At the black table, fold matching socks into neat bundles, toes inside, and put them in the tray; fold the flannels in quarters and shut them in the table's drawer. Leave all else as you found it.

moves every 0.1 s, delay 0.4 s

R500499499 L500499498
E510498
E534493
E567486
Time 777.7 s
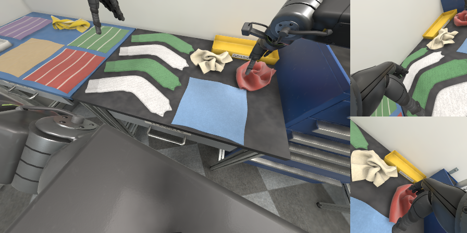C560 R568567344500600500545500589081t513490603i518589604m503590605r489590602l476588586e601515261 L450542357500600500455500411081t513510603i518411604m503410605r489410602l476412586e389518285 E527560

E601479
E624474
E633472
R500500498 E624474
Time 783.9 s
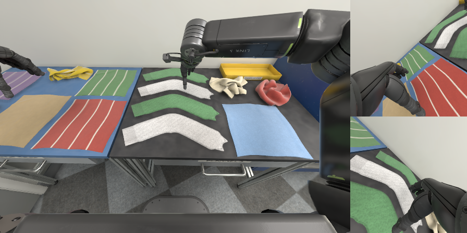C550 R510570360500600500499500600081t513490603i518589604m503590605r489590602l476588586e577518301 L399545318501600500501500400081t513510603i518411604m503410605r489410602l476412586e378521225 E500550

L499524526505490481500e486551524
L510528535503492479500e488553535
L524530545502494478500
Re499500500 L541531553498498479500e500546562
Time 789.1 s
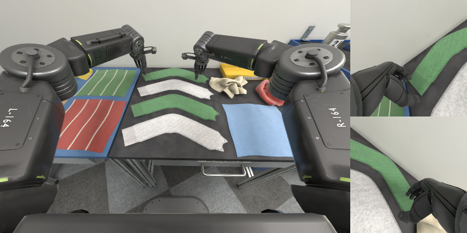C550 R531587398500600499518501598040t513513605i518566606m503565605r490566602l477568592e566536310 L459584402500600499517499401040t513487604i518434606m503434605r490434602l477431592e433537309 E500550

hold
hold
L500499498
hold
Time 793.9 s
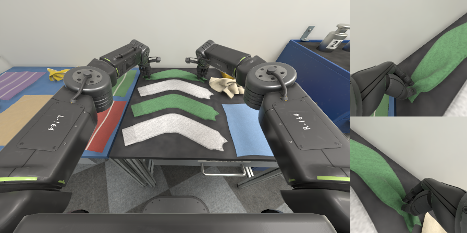C550 R534594406500600500521500598000t512530606i518543606m503543606r489539603l476542592e558545313 L460594409500600500517500401002t513471605i518457606m503455606r489460603l477457592e445547312 E500550

Rt507543473i496478488m501490493 Lt502474491i498512495m500504497
Rt507543472i496477487m501489493 Lt504461480i497519490m501508494
Lt506456472i496523486m501511493
Lt506457473
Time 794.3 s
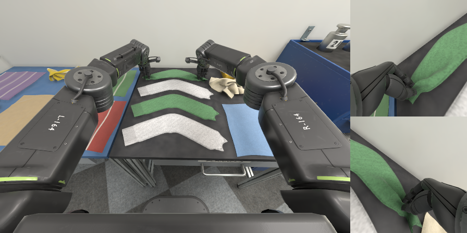C550 R534594406500600500521500598000t512531605i519542605m503542605r490539603l477540592e558545313 L460594409500600500517500401001t513473605i518460605m503459606r490461603l477461592e446548312 E500550

hold
hold
hold
hold
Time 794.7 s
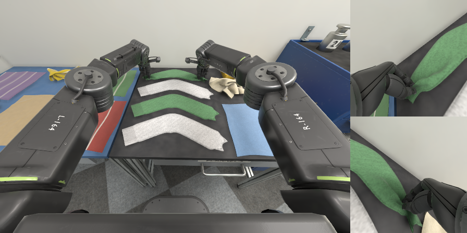C550 R534594406500600500521500598000t512533605i518542605m504542605r490539603l477540592e558545313 L460594409500600500517500401000t514470605i518458606m504458605r490461603l477461592e446548312 E500550

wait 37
R501497499 L500498498
R501492499 L500493498
R500487498 L500487497
R500482496 L500482496
R500479495 L499478494
R500478494 L499478493
R500477495 L499477493
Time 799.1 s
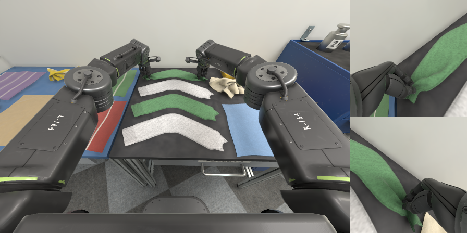C550 R535593406500600500521500598000t512533605i518542605m504542605r490539603l477540592e558544312 L460594408500600500517500401000t514469605i518457606m504458605r490461603l477461592e445546312 E500550

R500477494 L500477493
R500475493 L500475492
R500474492 L500474492e497484497
R500473491 L500473491
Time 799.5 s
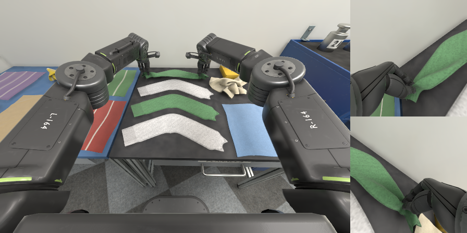C550 R534587405500600500521500598000t512533605i518542605m504542605r490539603l477540592e560540311 L460587408500600500517500401000t514469605i518457606m504458605r490461603l477461592e442542311 E500550

R500472490 L499472490
R500470488 L500469488
R500468486 L500468486
R500467484 L499467484
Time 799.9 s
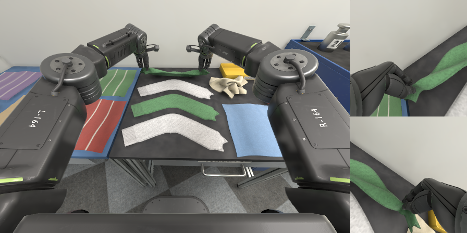C550 R534578403500600500521500598000t512533605i518542605m504542605r490539603l477540592e562535310 L460578406500600500517500401000t514469605i518457606m504458605r490461603l477461592e440537310 E500550

R501469483 L500469482
R500474481 L499474480
R500480480 L500481479
R500488479 L499488479
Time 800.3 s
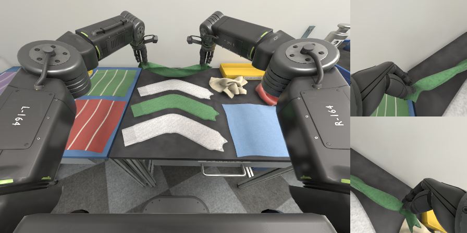C550 R534568399500600500521500598000t512533605i518542605m504542605r490539603l477540592e565529308 L460568402500600500517500401000t514469605i518457606m504458605r490461603l477461592e436530308 E500550

R500494478 L500494478e482488490
R500497477 L500498476
R500499475 L500499475
R500499474e517491490 L499499474
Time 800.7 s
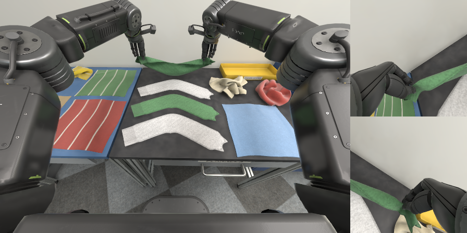C550 R534562394500600500521500598000t512533605i518542605m504542605r490539603l477540592e570524306 L460562397500600500517500401000t514469605i518457606m504458605r490461603l477461592e429525305 E500550

R500499473e514487489 L499499474
R500500473e512484488 L499499473
R500499473e512486488 L500499473
R500499474e512489489 L500499473
